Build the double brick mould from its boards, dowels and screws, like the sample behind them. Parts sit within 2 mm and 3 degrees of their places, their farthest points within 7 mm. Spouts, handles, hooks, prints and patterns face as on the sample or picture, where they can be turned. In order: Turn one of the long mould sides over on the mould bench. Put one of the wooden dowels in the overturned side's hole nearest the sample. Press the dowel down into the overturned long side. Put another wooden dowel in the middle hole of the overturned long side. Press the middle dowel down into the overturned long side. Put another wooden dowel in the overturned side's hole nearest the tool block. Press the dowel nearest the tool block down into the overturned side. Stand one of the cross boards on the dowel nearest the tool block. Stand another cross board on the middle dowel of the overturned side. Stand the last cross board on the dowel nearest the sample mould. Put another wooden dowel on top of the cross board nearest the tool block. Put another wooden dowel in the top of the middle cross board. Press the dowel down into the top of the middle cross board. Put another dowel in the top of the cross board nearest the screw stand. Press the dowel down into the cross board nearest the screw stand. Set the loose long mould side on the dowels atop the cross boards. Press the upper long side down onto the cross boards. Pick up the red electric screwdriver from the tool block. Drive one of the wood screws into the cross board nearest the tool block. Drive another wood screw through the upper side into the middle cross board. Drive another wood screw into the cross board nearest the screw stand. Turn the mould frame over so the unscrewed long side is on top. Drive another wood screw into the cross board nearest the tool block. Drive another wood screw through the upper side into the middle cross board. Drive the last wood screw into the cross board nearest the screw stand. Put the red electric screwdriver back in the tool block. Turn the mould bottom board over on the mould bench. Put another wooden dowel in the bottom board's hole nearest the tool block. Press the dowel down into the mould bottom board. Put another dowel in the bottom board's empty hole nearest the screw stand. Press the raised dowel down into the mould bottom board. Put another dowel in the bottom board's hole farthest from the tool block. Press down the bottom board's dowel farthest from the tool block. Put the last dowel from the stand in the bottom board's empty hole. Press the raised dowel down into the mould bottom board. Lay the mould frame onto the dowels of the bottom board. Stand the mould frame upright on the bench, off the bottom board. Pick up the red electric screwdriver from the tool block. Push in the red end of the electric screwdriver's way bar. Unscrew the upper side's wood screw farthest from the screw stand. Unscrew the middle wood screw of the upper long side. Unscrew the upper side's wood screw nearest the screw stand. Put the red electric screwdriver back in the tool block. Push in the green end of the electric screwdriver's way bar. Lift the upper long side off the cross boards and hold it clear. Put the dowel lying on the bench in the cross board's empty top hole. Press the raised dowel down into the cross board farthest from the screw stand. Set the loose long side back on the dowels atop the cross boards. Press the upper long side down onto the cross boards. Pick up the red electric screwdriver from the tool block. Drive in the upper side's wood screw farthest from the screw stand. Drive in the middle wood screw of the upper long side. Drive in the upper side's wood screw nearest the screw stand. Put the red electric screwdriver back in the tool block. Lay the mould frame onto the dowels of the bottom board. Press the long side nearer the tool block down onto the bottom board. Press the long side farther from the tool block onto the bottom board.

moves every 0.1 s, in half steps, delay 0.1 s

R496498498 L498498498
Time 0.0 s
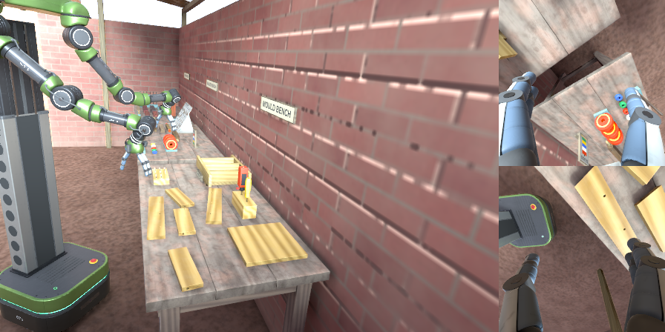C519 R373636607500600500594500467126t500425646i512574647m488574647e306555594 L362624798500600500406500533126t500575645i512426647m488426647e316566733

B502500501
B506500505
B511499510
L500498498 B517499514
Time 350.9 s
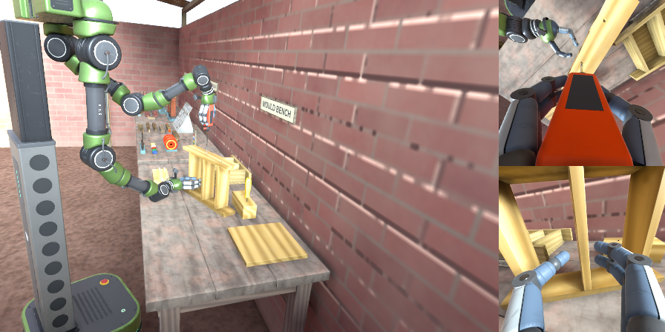C519 R442655633583500556556500417037t500473645i512526646m488526647e360599539 L453578641500600500544500590036t500526644i512474646m488474646e367561625

L496504500
hold
hold
hold
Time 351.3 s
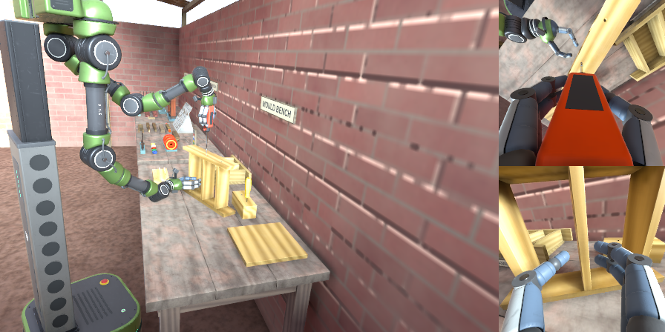C519 R442655633583500556556500417037t500473645i512526646m488526647e360599539 L453580641500600500544500590036t500526644i512474646m488474646e367561625

L496504498
L496510498
L496516498
L496518500
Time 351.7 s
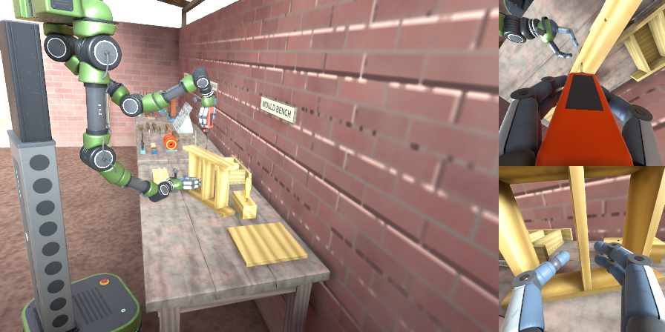C519 R442655633583500556556500417037t500473645i512526646m488526647e360599539 L453581641500600500544500590036t500526644i512474646m488474646e367562625

L496520500
L496520500
L496518500
L496524500
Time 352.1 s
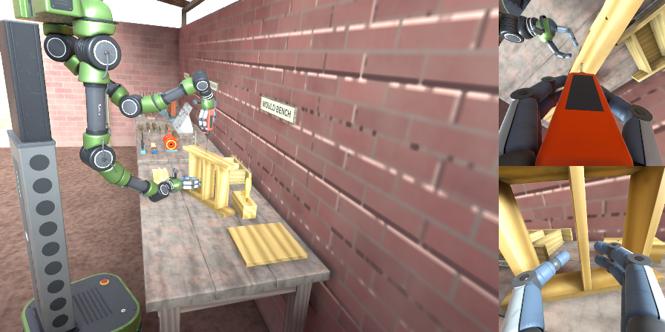C519 R441655633583500556556500417037t500473645i512526646m488526647e360599539 L453584641501600500544500590036t500526644i512474646m488474646e366563625

hold
L498524500
L498526500
hold
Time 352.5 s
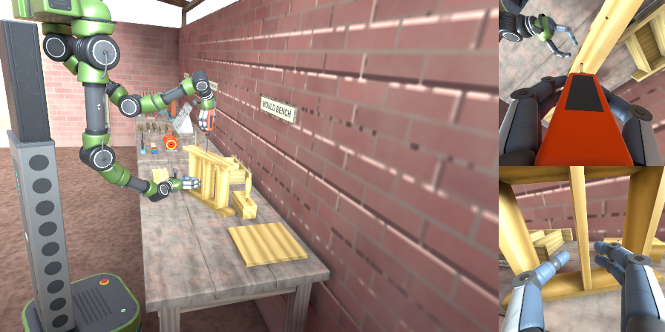C519 R441655633583499556556500417037t500473645i512526646m488526647e361599539 L453584641501600500544499590035t500526644i512474646m488474646e366563625

L496526500
hold
L496526500
L496526500
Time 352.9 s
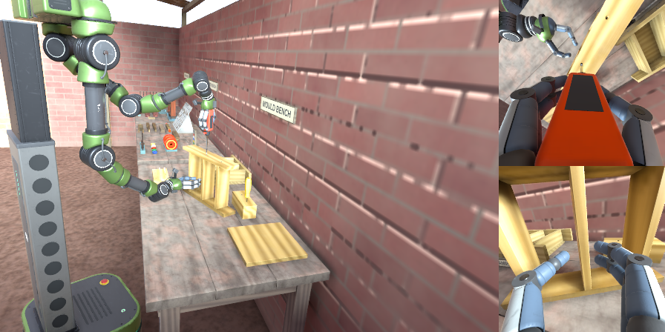C519 R441655633583499556556500417037t500473645i512526646m488526647e361599539 L453585641501600500543499590035t500526644i512473646m488474646e366563625

L496526500
hold
L496526500
hold
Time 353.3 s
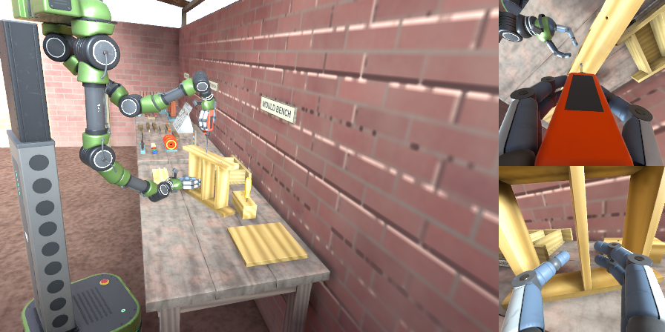C519 R441655633583499556556500417037t500473645i512526646m488526647e361599539 L453585641501600500543499590035t500526644i512473646m488474646e366563625

L496526500
hold
L496526498
L496526498
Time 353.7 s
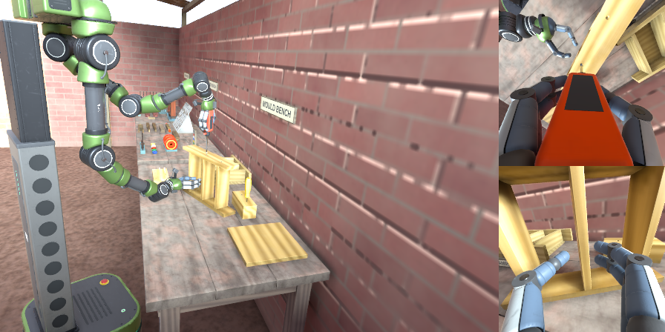C519 R441655633583499556556500417037t500473645i512526646m488526647e361599539 L453585641501600500543499590035t500526644i512473646m488474646e366563626

hold
L496526500
L496526500
L496526500
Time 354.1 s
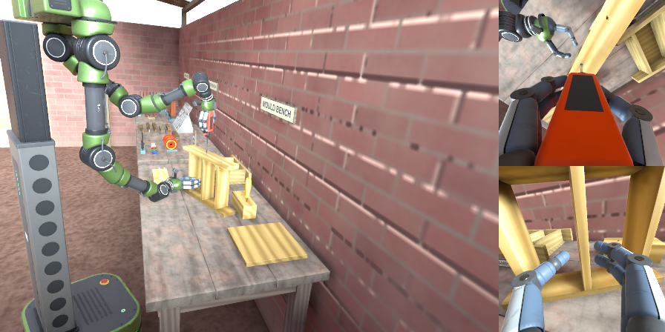C519 R441655633583499556556500417037t500473645i512526646m488526647e361599539 L453586641501600500543499590035t500526644i512473646m488474646e366563625

L496526500
L496526500
hold
hold
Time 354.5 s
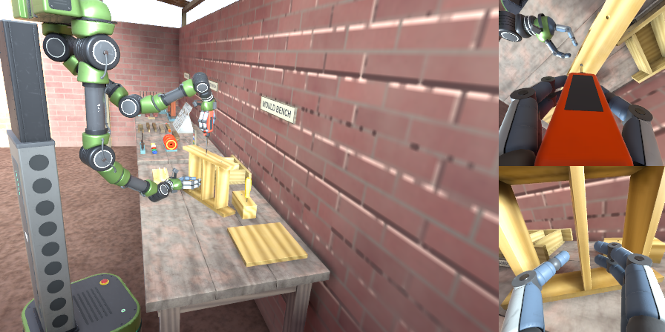C519 R441655633583499556556500417037t500473645i512526646m488526647e361599539 L453586641501600500543499590035t500526644i512473646m488474646e366563625

hold
hold
hold
hold
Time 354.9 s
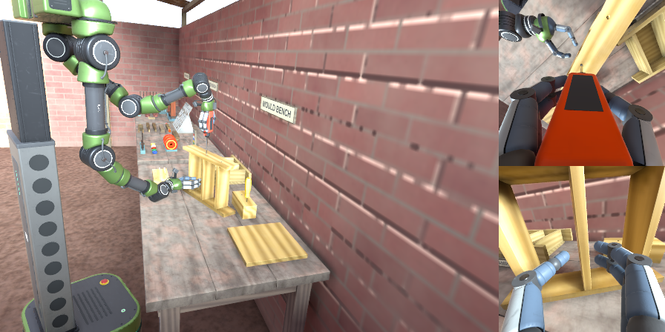C519 R441655633583499556556500417037t500473645i512526646m488526647e361599539 L453586641501600500543499590036t500526644i512473646m488474646e366563626

L496524498
hold
L496524498
L496526500
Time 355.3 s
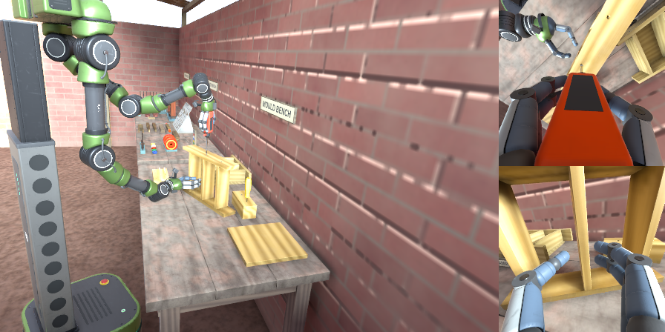C519 R441655633583499556556500417037t500473645i512526646m488526647e360599539 L453587641501600500543499590036t500526644i512473646m488474646e366563625

hold
L496526500
hold
L496528500
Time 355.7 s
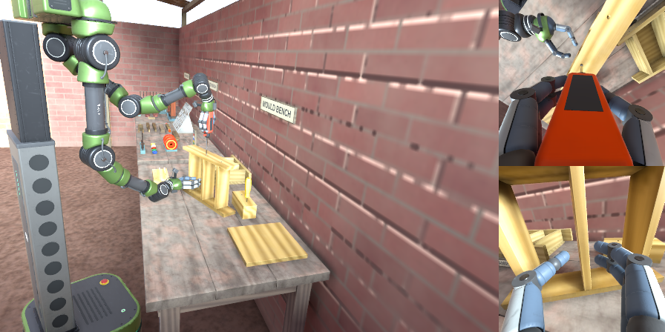C519 R441655633583499556556500417037t500473645i512526646m488526647e361599539 L453587641501600500543499590036t500526644i512473646m488474646e365563626

hold
L496528498
L496528498
hold
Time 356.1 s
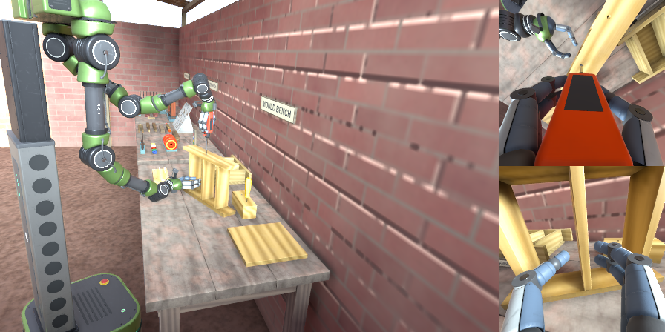C519 R441655633583499556556500417037t500473645i512526646m488526647e361599539 L453587641501600500543499590036t500526644i512473646m488474646e365563626

L496528500
L496530500
hold
L496530500
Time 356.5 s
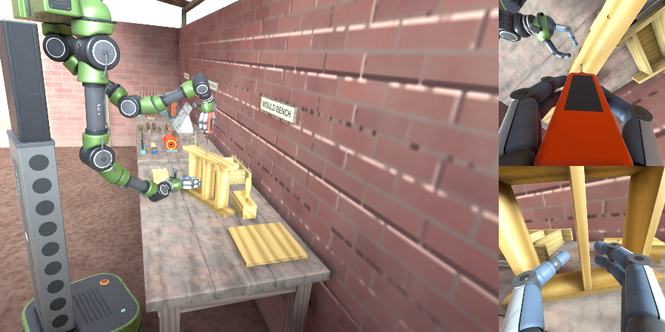C519 R441655633583499556556500417037t500473645i512526646m488526647e361599539 L453588641501600500543499590036t500526644i512473646m488474646e365564625

L496530500
L496530500
L496532500
hold
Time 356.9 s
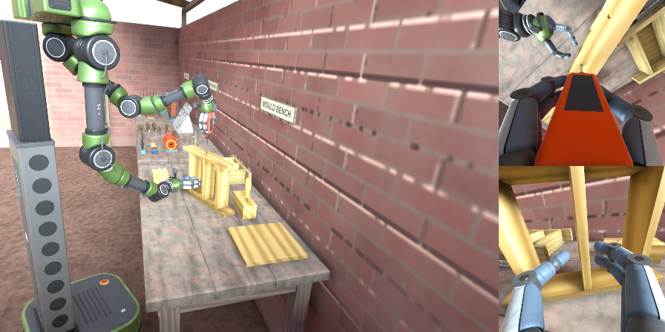C519 R441655633583499556556500417037t500473645i512526646m488526647e361599539 L453588641501600500543499591036t500526644i512473646m488474646e365564626

L496532498
hold
L496532500
L496534500
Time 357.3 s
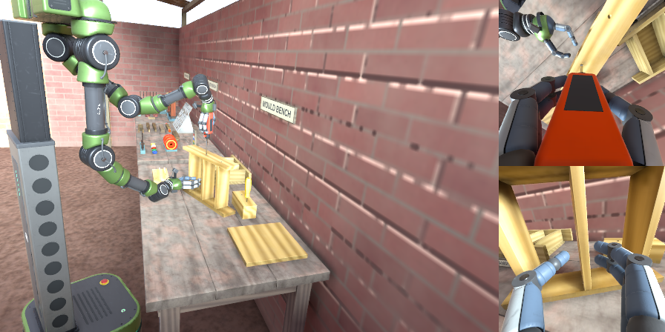C519 R441655633583499556556500417037t500473645i512526646m488526647e361599539 L453588641501600500542499591035t500526644i512473646m488474646e365564625

hold
hold
L496534500
L496534500
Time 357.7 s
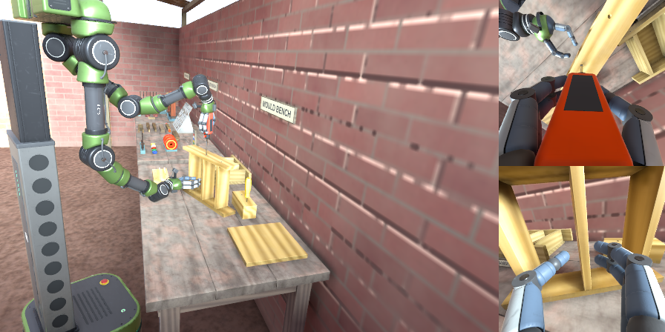C519 R441655633583499556556500417037t500473645i512526646m488526647e361599539 L453589641501600500542499591035t500526644i512473646m488474646e365564625

L496534500
L496536500
hold
L496536500
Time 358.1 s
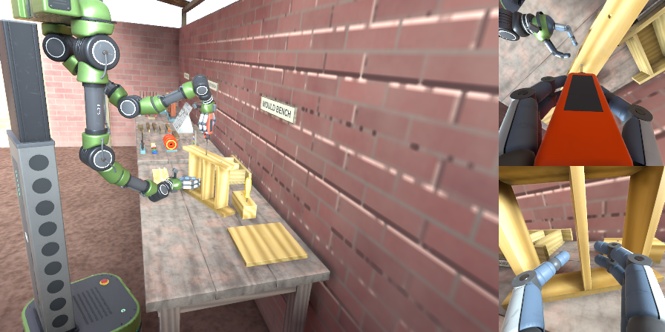C519 R441655633583499556556500417037t500473645i512526646m488526647e361599539 L453589641501600500542499591035t500526644i512473646m488474646e365564626

hold
L496536500
L496538500
hold
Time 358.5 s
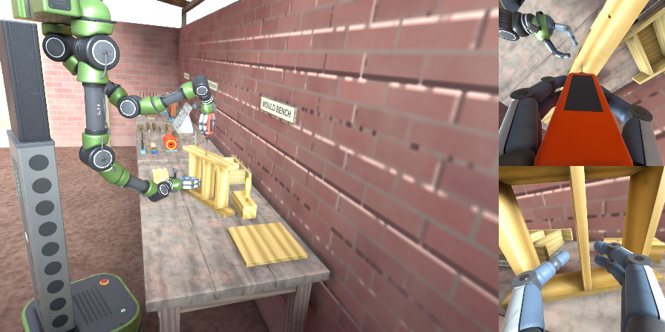C519 R441655633583499556556500417037t500473645i512526646m488526647e361599539 L453589641501600500542499591035t500526644i512473646m488474646e365564626

L496538500
hold
L496538500
L496540500
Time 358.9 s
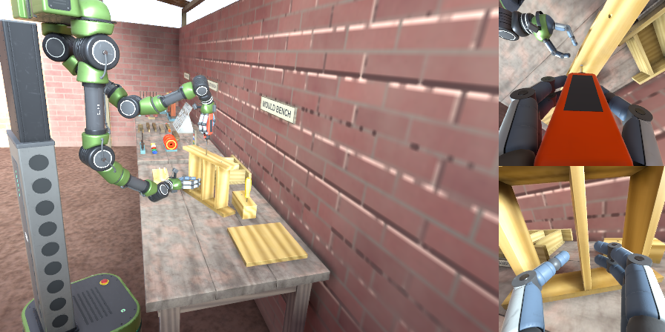C519 R441654633583499556556500417037t500473645i512526646m488526647e361599539 L453590641501600500542499591035t500526644i512473646m488474646e365564626

hold
L496540500
hold
hold
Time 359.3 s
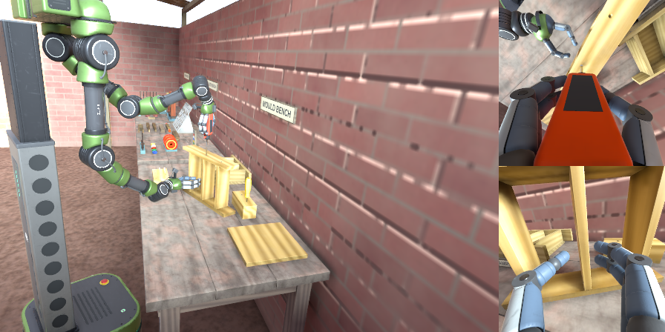C519 R441654633583499556556500417037t500473645i512526646m488526647e361599539 L453590641501600500542499591035t500526644i512473646m488474646e365564626

L498522500
L496502500
L496470500
L488440505500504500500
L455434525500496500500
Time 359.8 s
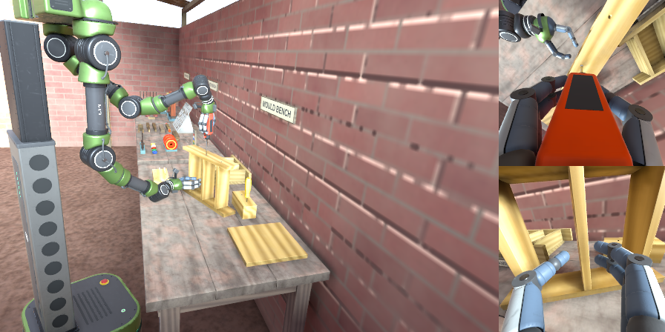C519 R442655634583500556556500417037t500473645i512526646m488526647e360600539 L453587641500600500543500590036t500526644i512473646m488474646e365564626

L417450547500488498500
L388480569500482500500
L380498577500480500500
L381510583500478502500
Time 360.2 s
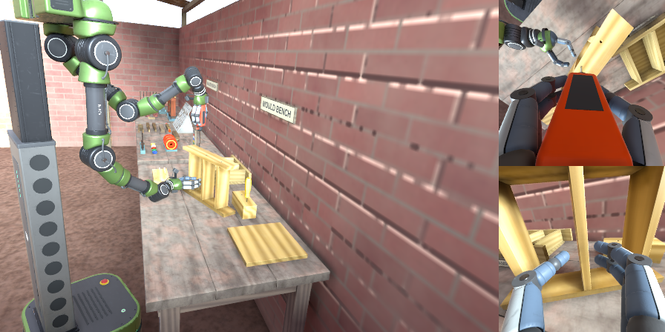C519 R441655633583500556556500417037t500473645i512526646m488526647e360599539 L438581651501600500535499594036t500526644i512473646m488474646e358572630

L385516583500478502500
L387522583500478502500
L387524581500476502500
L387530583500476502500
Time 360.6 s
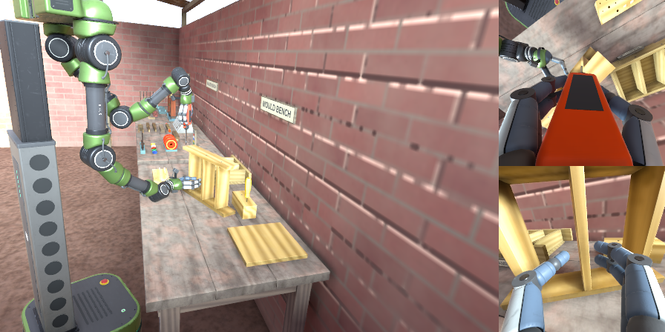C519 R442655634583500556556500417037t500473645i512526646m488526647e360599539 L421584664501600500524500597036t500526644i512474646m488474646e349579635

L391536585500476502500
L395542586500476502500
L399548586500476500500
L403554584502476500500
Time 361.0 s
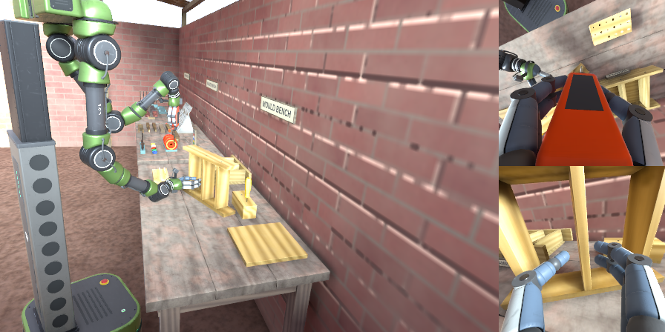C519 R441655633583500556556500417037t500473645i512526646m488526647e360599539 L402591679500600500510500600036t500526644i512474646m488474646e337587640

L405560584502474502500
L411564583502474502500
L415570583500474500500
L421576583500476500500
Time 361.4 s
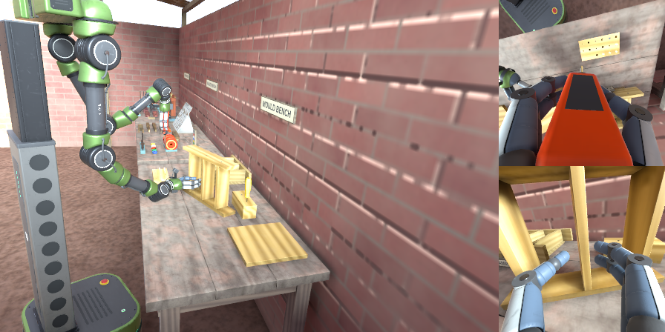C519 R441655634583500556556500417037t500473645i512526646m488526647e360599539 L386601694500600500494500600036t500526644i512474646m488474646e324592642

L425582583500476500500
L431586580502476502500
L436590578502476500500
L444590571502476500500
